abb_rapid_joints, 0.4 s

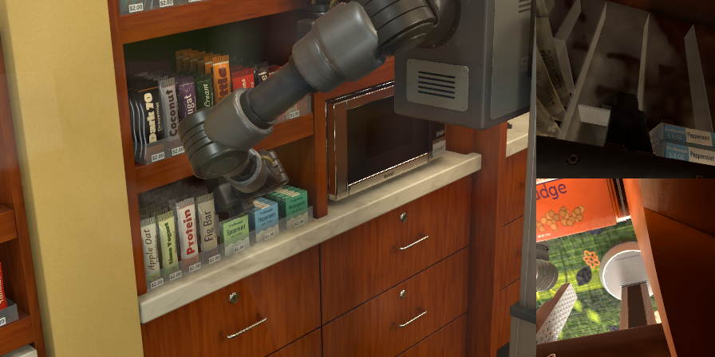R joints 129 -3 -139 103 -34 29 -167, 503 -61 1198, 0 0 -100, 0 -100 0, 110. L joints 53 24 -102 81 14 -58 88, 650 145 920, 83 0 -56, 0 -100 0, 0. Torso joints 922. Camera -757 1317 1627, 68 -65 -33, -70 -71 -4
T_ROB_R: MoveAbsJ [129.3,-2.7,-138.9,102.8,-33.8,28.9,-167.4], vmax, fine, tool0;
T_ROB_R: g_MoveTo 110.0;
T_ROB_L: MoveAbsJ [52.7,23.7,-101.7,81.3,14.4,-57.7,88.5], vmax, fine, tool0;
T_ROB_L: g_MoveTo 0.0;
Set_torso [922.4];

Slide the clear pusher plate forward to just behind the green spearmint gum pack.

T_ROB_R: MoveAbsJ [129.3,-2.8,-138.9,102.7,-33.8,29.0,-167.4], vmax, fine, tool0;
T_ROB_L: MoveAbsJ [51.6,21.9,-97.9,75.6,9.4,-53.9,89.6], vmax, fine, tool0;
T_ROB_L: g_MoveTo 0.3;
